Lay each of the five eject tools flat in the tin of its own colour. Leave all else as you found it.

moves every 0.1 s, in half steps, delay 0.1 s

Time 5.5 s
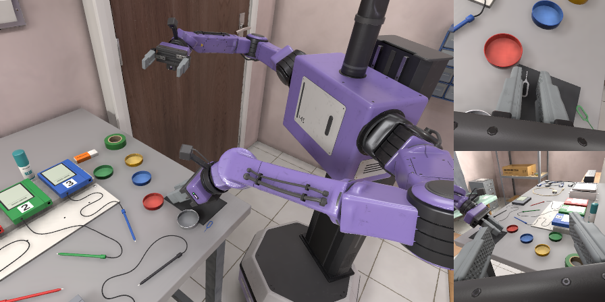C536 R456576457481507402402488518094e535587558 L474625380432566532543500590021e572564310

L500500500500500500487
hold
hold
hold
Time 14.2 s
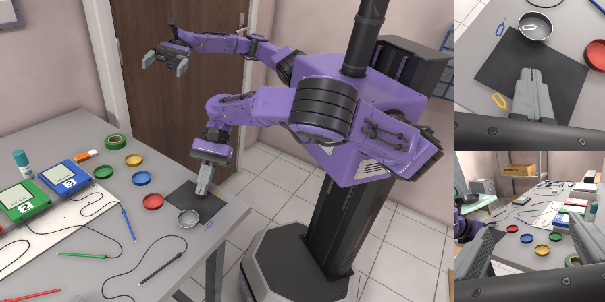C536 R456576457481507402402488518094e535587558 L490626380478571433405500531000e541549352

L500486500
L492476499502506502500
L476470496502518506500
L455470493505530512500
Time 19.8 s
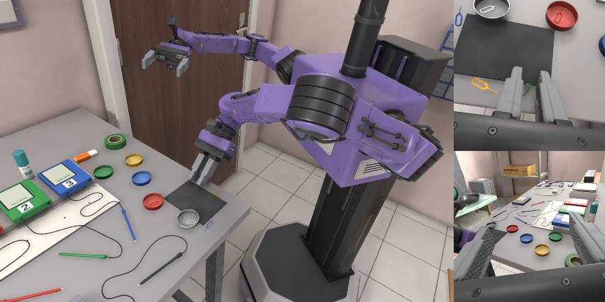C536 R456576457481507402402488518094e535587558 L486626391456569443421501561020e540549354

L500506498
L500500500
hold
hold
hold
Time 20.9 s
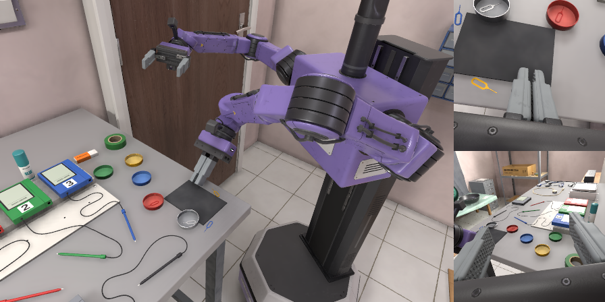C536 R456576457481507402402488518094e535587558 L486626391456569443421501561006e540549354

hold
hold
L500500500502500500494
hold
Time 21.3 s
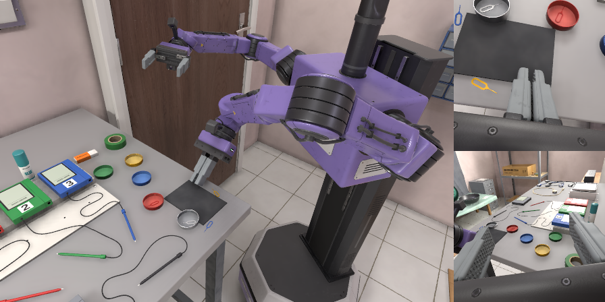C536 R456576457481507402402488518094e535587558 L486626391456569443421501561006e540549354

hold
hold
L500496500
L500488500
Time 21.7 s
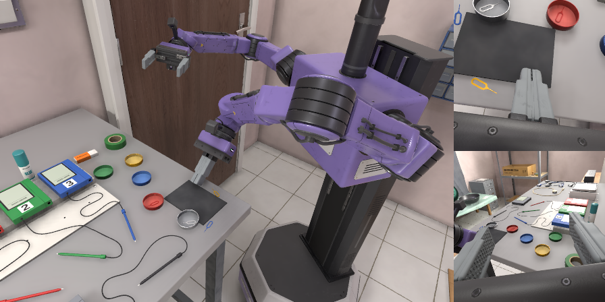C536 R456576457481507402402488518094e535587558 L486626391456570443421500561000e540549354

L490476501500506502500
L464468505502520506500
L433464511505536508500
L403466515507544510500
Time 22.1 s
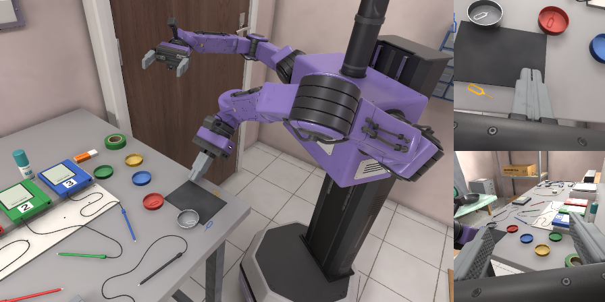C536 R456576457481507402402488518094e535587558 L483623391452570447425499566000e541548353

L383470516509548509500
L371476519509550511500
L365482520509550511500
L363488522509550513500
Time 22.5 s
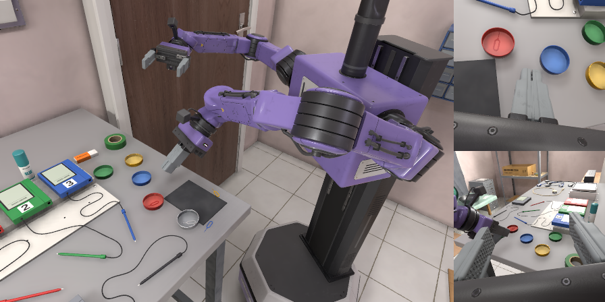C536 R456576457481507402402488518094e535587558 L464618394437569465445492583000e541551347

L363494520509550511500
L363498520509550513500
L367504520509550513500
L375508519509552513500
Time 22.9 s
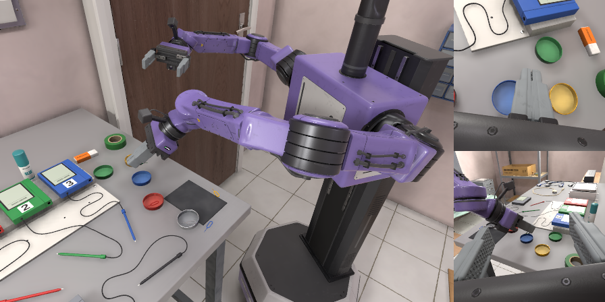C536 R456576457481507402402488518094e535587558 L442617398426566487471486595000e538561344

L391514518509552513500
L415520514509550513500
L441522510509544511500
L466516504505530510500
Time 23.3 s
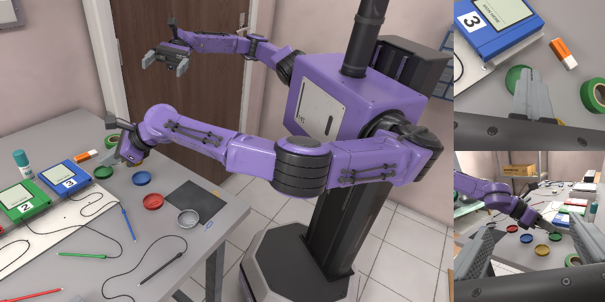C536 R456576457481507402402488518094e535587558 L426619400422562509496481598000e535572345

L484508501502516506500
hold
hold
hold
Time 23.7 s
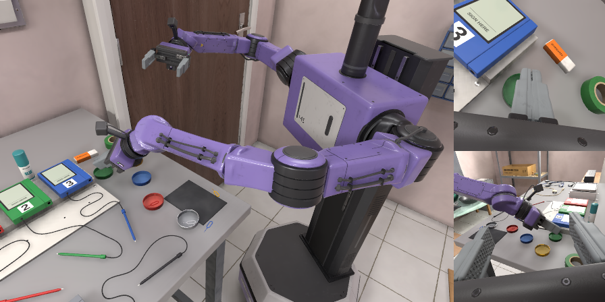C536 R456576457481507402402488518094e535587558 L421621401422559520510479597000e534577345

L496506498
L494514498
L494518498
L496520500
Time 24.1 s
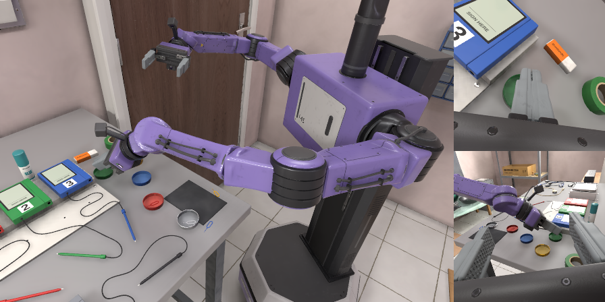C536 R456576457481507402402488518094e535587558 L421622401422559521510479597000e534578345

L498514500500498500500
L500510500500498500510
hold
hold
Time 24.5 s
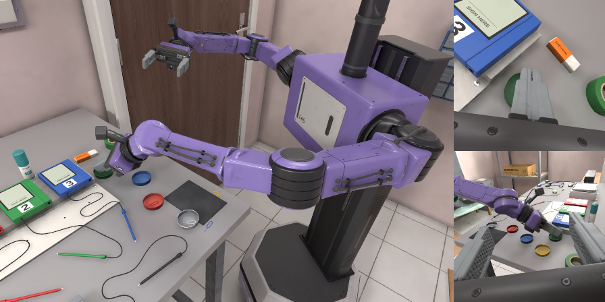C536 R457576457481507402402488518094e535587558 L420624401422559520509479597000e534579346

hold
hold
hold
hold
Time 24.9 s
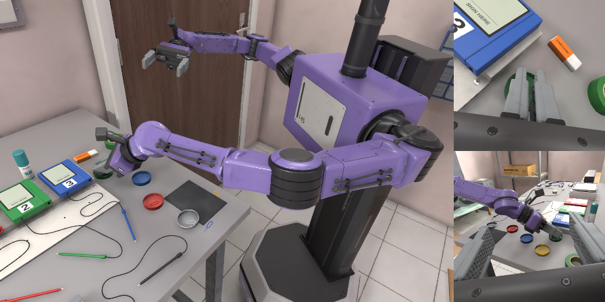C536 R456576457481507402402488518094e535587558 L420625401422559520509479597010e534579346

hold
hold
hold
hold
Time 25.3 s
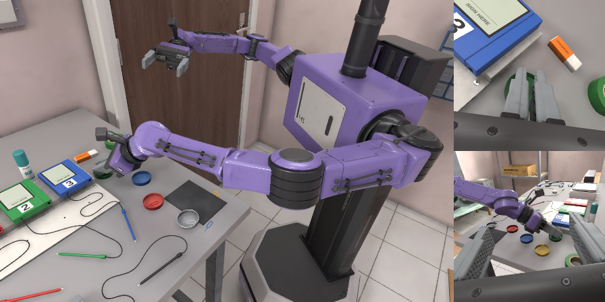C536 R456576457481507402402488518094e535587558 L420625401422559520509479597010e534579346

L500486500
L504474498500502500500
L525468486498504500500
L550470470496508498540
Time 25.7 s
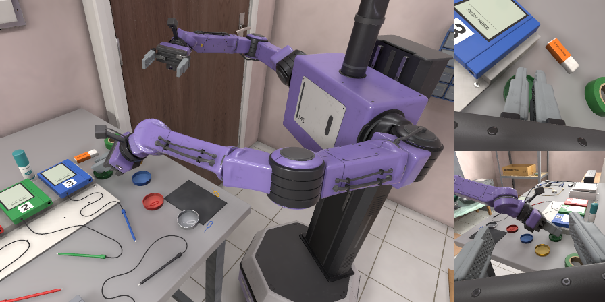C536 R456576457481507402402488518094e535587558 L420622401422559520510479597010e534579345

L579474454492512499540
L596478443490516499521
L608484438488518497500
L612488436488518497500
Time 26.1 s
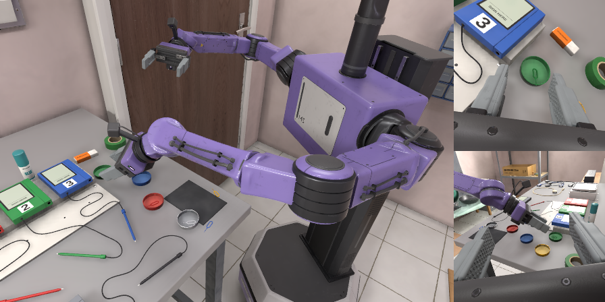C536 R456576457481507402402488518094e535587558 L433618393423560523516484597052e541574334

L614492436488518497500
L614496436490518497500
L616500435490518495500
L616500435490518495500
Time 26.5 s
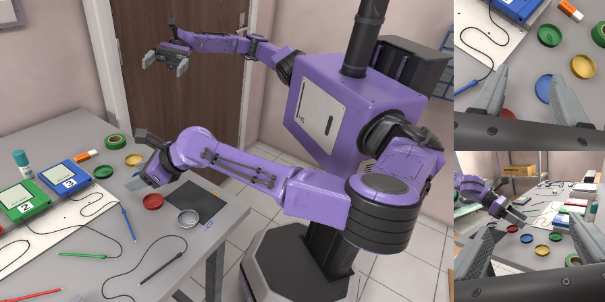C536 R456576457481507402402488518094e535587558 L449616384426562526524489596052e555570319

L614502436488518497500
L614504438488518497500
L614508438488518497500
L614512438488518497500
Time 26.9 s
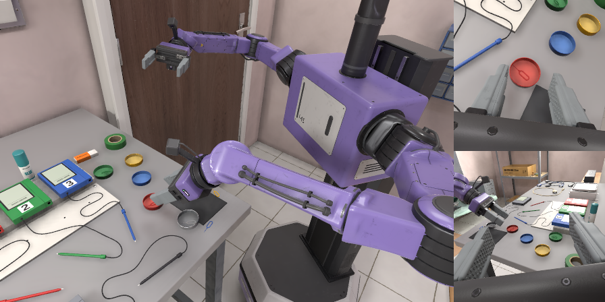C536 R456576457481507402402488518094e535587558 L470617372430565529535496594052e574569308

L608516440490518497500
L598520445490516497500
L579526458492514497500
L558528470494510496500
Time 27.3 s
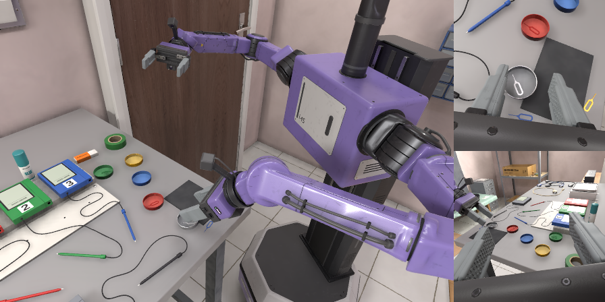C536 R457576457481507402402488518094e535587558 L488619362433568531543502590052e594574302

L533524482
L515514491498504498500
hold
hold
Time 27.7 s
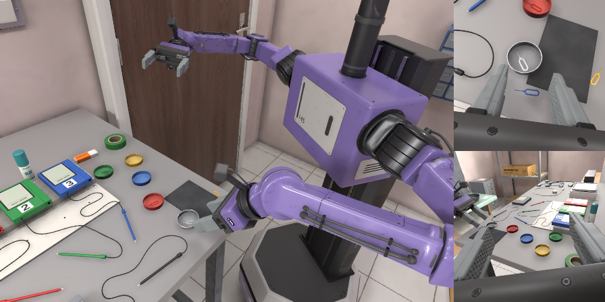C536 R456576457481507402402488518094e535587558 L493622359435569532547503588052e603577301

hold
hold
L500500498500498500472
L498504494
L497506490
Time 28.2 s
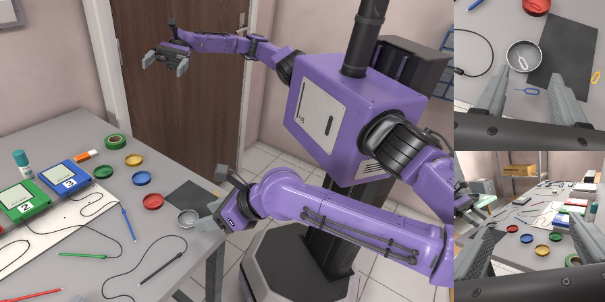C536 R456576457481507402402488518094e535587558 L494622359435569532547503588034e603577301

L495508488
L495508488
L497512492
L500514496
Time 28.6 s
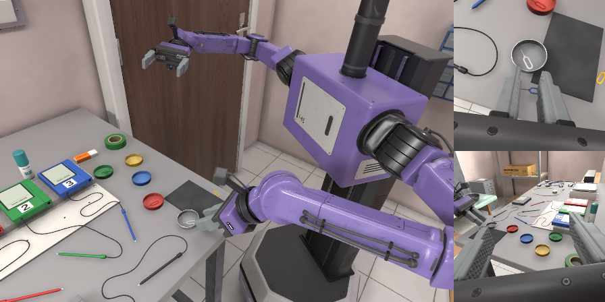C536 R456576457481507402402488518094e535587558 L493624357435569531546503589024e603578301

L500514500
L500514500
L500512500
hold
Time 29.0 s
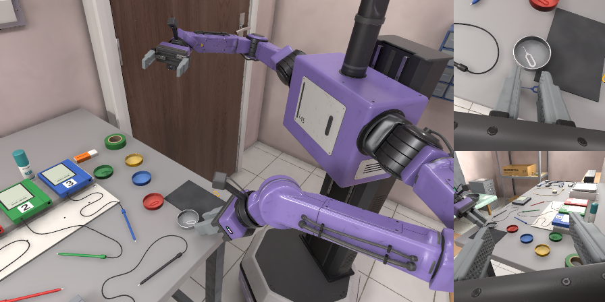C536 R456576457481507402402488518094e535587558 L493626357435569531546503589024e603578301

L500500500
hold
hold
hold
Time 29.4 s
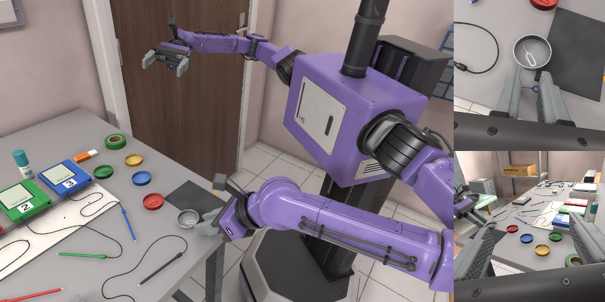C536 R457576457481507402402488518094e535587558 L493626357435569532546503589024e603578301

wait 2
L498502496498498500500
L497502492498494500500
L497504488498482500500
L499504484500470500500
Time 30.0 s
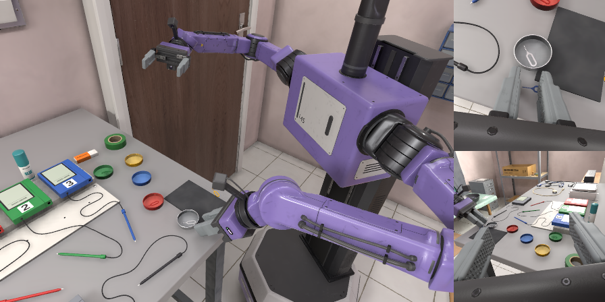C536 R457576457481507402402488518094e535587558 L493626357435569530545504589024e603578301

L499504482500462500500
L501504482500458500500
L501504484500456500500
L501504484498456500500
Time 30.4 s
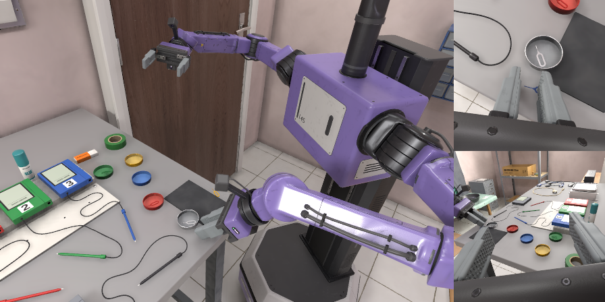C536 R457576457481507402402488518094e535587558 L493626354430569518528504596024e603578301

L501504484498456500500
L501504484500456500500
L501504484500454500500
L503504486500454498500
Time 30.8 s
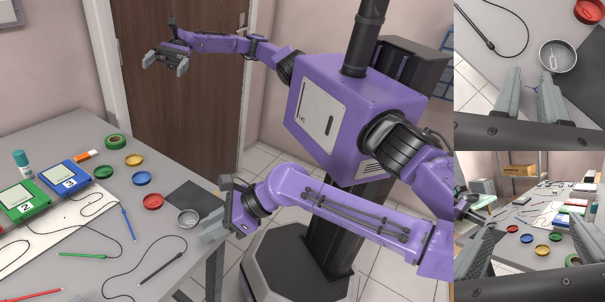C536 R457576457481507402402488518094e535587558 L493626352427569500504504600024e599577301

L501504486500456498500
L503504486500456498500
L503504486498456498500
L505504486498456498500
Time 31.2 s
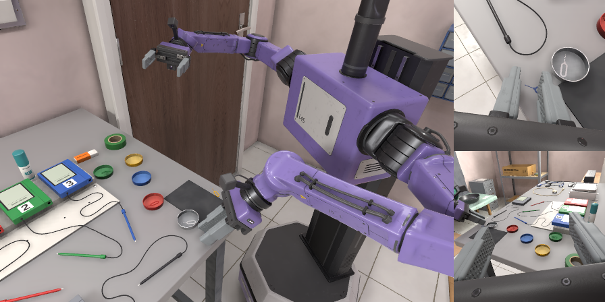C536 R457576457481507402402488518094e535587558 L494626350430569483479503598024e592574302

L505502488498456500500
L505502488498456502500
L507502487498454502500
L509504487498454500500
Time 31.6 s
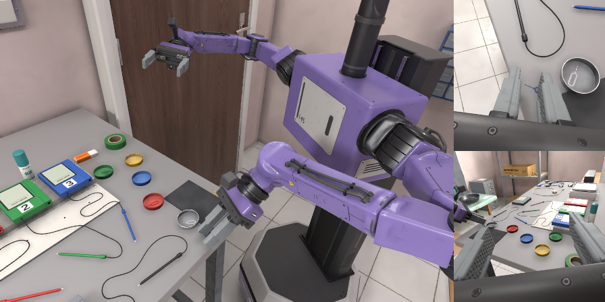C536 R457576457481507402402488518094e535587558 L495626348436569466456503590024e583570305

L509502489500456498500
L511502489500456498500
L511504489500456498500
L511504489500456498500
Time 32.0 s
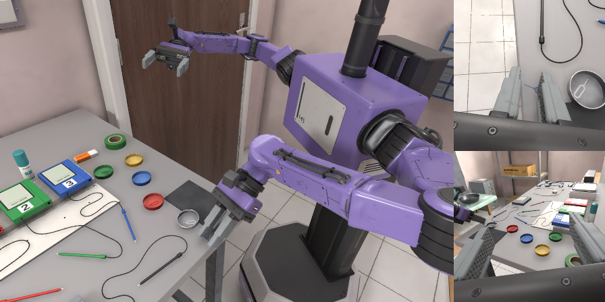C536 R457576457481507402402488518094e535587558 L496626346447569451435503576024e574565309

L511504491500456498500
L513502489500458498500
L513502487500462498500
L515502483500470498500
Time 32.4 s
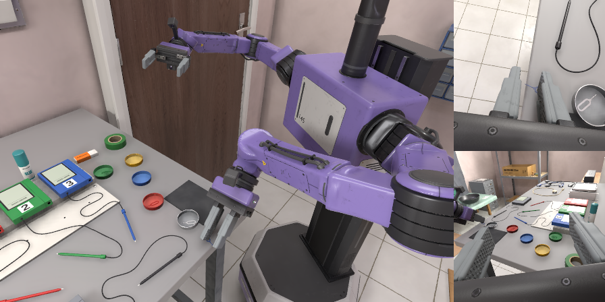C536 R457576457481507402402488518094e535587558 L498626345459569441420503560024e567562313

L513502485
L511500485
L507500489500496500500
hold
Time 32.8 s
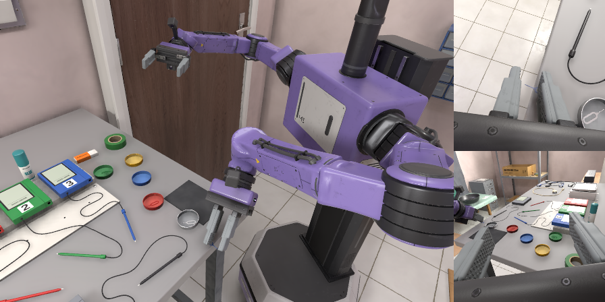C536 R456576457481507402402488518094e535587558 L500626343469569435411504546024e565561315

L500494498
L496488502
L496480502
L498478502
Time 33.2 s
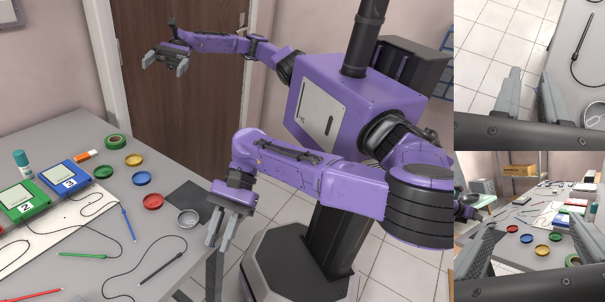C536 R456576457481507402402488518094e535587558 L501625342470569435411504545024e566561314

L500484500
hold
hold
hold
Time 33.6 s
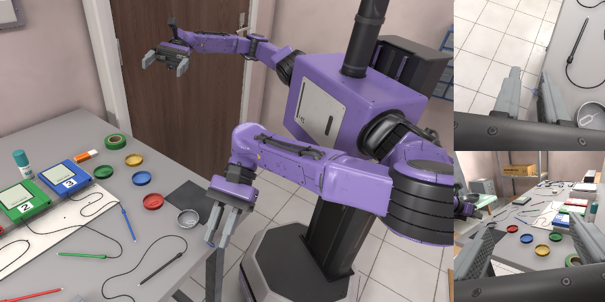C536 R456576457481507402402488518094e535587558 L500623342470569435411504545024e566560315

L498498500502516500512
L498498500502532498500
L496496502504544500500
L498496502502550500500
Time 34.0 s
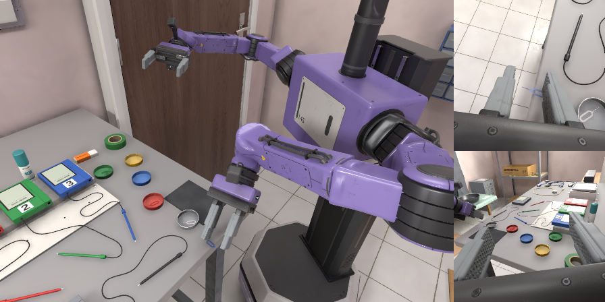C536 R456576457481507402402488518094e535587558 L500622342464570439416504554036e569560313

L498496502502550500500
L496496504502550500500
L496496504502550500500
L496496504502552500500
